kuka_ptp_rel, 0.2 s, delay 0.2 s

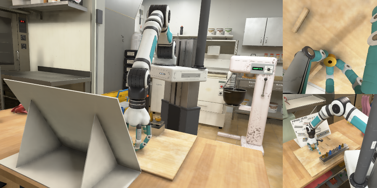R joints -46 61 76 0 43 -64, 499 460 27, 0 0 -100, -35 94 0, 22, tips 0 -19 146, 109 -35 132, 11 16 146, -11 15 147, -110 -36 132. Torso joints 821. Base. Camera 830 1071 361, -48 -85 -19, -87 48 6

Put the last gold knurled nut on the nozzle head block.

PTP_REL {A1 1.55, A2 -4.98, A3 5.63, A4 0.02, A5 -0.61, A6 2.26}
GRIP(6.9)
SET_index({index_x -3.7, index_y 1.2, index_z 2.1})
SET_little({little_x 2.8, little_y 1.2, little_z 2.4})
